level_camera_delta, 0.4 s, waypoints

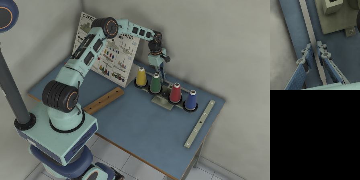R 144 1299 1221, 20 97 -14, -55 -1 -83, 14. Base. Camera 2083, -1 75 66, 100 1 0

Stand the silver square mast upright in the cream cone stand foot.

R491352499520530522487
